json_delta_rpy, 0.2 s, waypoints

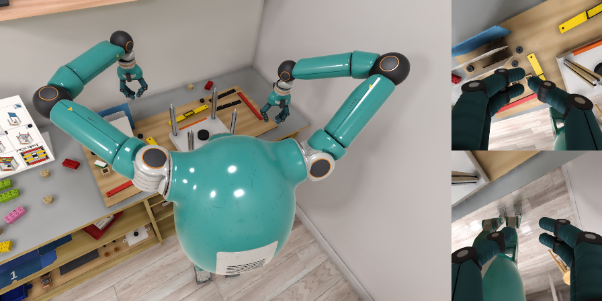R 299 -242 254, 0 1 -100, -6 -100 -1, 31, tips 0 -25 145, 12 23 147, -12 23 147. L 473 304 289, 7 1 -100, -7 -100 -1, 3, tips 0 10 143, 12 -10 145, -12 -10 145. Base. Camera -383 159 1001, 58 -18 -79, -20 -98 8

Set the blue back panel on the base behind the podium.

{"right": {"rotation": {"roll": 0.0, "pitch": -0.7, "yaw": 0.1}, "thumb": {"thumb_x": 0.0, "thumb_y": 0.7, "thumb_z": 0.0}, "index": {"index_x": 0.0, "index_y": -0.5, "index_z": -0.4}, "middle": {"middle_x": 0.0, "middle_y": -0.5, "middle_z": -0.7}}, "left": {"position": {"x": 9.1, "y": 44.8, "z": -12.7}, "rotation": {"roll": 1.8, "pitch": -0.1, "yaw": -16.5}, "grip": 0.10, "thumb": {"thumb_x": 0.0, "thumb_y": 5.3, "thumb_z": 2.0}, "index": {"index_x": 0.0, "index_y": -4.0, "index_z": 1.5}, "middle": {"middle_x": 0.0, "middle_y": -3.4, "middle_z": 1.5}}, "base": {"forward": -0.4, "left": 0.4, "turn_left": 0.0}}
